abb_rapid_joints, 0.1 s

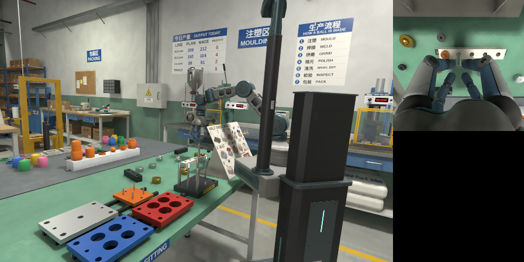R joints 27 -74 38 73 0 69 -41, 531 268 944, 0 0 -100, 4 100 0, 27, tips 0 -23 157, 23 0 157, 0 23 157, -23 0 157. Torso joints 579. Base. Camera -813 650 1207, 96 -26 -15, -25 -97 5
MoveAbsJ [27.0,-73.7,38.2,72.8,0.2,68.8,-41.3], vmax, fine, tool0;
g_MoveTo 27.3;
Set_thumb [0.0,-23.1,157.3];
Set_index [23.2,0.0,157.3];
Set_middle [0.0,23.2,157.0];
Set_ring [-23.5,0.0,157.2];
Set_torso [579.0];
Set_base [0.0,0.0,0.0];

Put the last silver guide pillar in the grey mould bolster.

MoveAbsJ [29.1,-76.0,41.5,72.7,0.2,65.7,-41.0], vmax, fine, tool0;
g_MoveTo 28.0;
Set_thumb [0.0,-23.1,157.0];
Set_index [23.8,0.0,157.5];
Set_middle [0.0,23.8,157.2];
Set_ring [-24.0,0.0,157.5];
